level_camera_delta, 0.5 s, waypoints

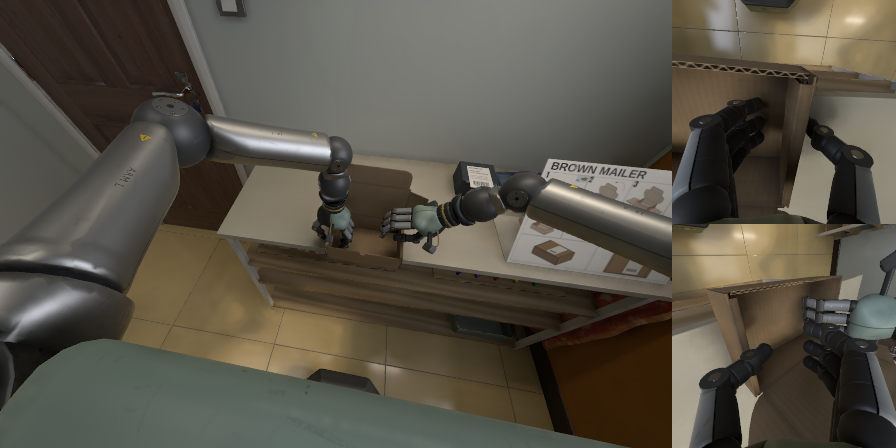R 160 555 400, -66 73 19, -72 -69 12, 35, tips 0 -23 143, 23 30 147, 0 30 146, -23 30 147. L -8 623 434, -2 100 1, -98 -2 19, 44, tips 0 32 145, 23 -31 147, 0 -30 147, -23 -31 147. Base. Head 10 52. Camera 1444, 0 79 62, 100 0 0

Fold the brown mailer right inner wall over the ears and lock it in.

R501521499499500502539t500461502i500500500m500500500r500500500 L499450499500500500501t500500500i500498501m500500500r500500500 B500500500 E499500
